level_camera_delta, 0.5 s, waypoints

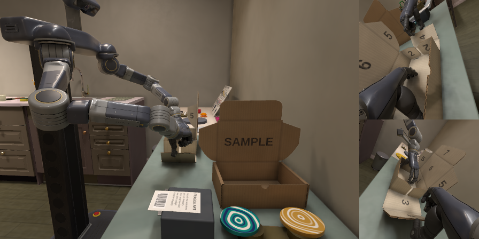R -2 296 770, 13 96 25, 42 -28 86, 28, tips 16 18 106, 16 78 107, 6 43 74, -10 40 67, -21 39 60. L -7 348 1013, 1 100 -1, -47 2 88, 96, tips 15 21 118, 21 -111 120, 4 -115 119, -12 -116 116, -28 -113 96. Base. Camera 357, 0 21 98, 100 1 0

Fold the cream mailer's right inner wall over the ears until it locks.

R498523470511500496501t501499500i500500500m500500500r500500500l500500500 L499509501501500501500t500490503i500501501m501501502r500500500 B500499500
